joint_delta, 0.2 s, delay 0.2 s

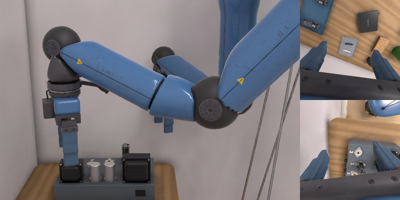R joints 72 -9 117 0 -107 -72, 173 -493 181, 0 0 -100, 0 100 0, 94. L joints -33 33 81 0 -114 33, 527 -79 295, 0 0 -100, 0 100 0, 94. Torso joints 845. Base. Camera 600 762 638, -28 -92 -27, -96 29 0

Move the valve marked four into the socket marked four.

R503498502501500497500 L499497506500498500500 B537494500
